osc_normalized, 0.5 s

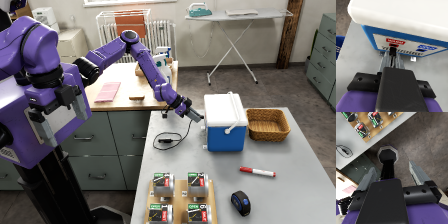R 392 -162 450, 0 0 -100, 0 -100 0, 94. L 514 428 92, 66 26 -70, 37 -93 0, 17. Base. Camera 829 -470 805, -38 72 -58, 91 42 -7

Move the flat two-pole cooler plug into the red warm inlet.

[0.000, 0.000, 0.000, 0.000, 0.000, 0.000, -1.00, 0.037, 0.011, -0.009, 0.087, -0.224, 0.001, 1.00, 0.000, 0.000, 0.000]
